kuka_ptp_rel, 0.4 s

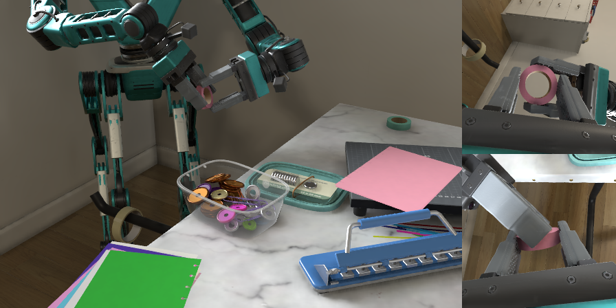R joints 67 2 -59 61 -109 66 -13, 579 109 857, 19 60 -78, 88 -46 -13, 53. L joints 44 20 -16 61 -85 82 11, 586 123 862, 15 -93 -33, -3 -34 94, 51. Torso joints 112. Camera 1710 -60 1271, -88 18 -44, 20 98 -1

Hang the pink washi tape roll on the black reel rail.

R: PTP_REL {A1 -0.04, A2 -0.01, A3 -0.04, A4 -0.04, A5 -0.03, A6 -0.05, A7 -0.03}
R: GRIP(42.6)
L: GRIP(74.1)
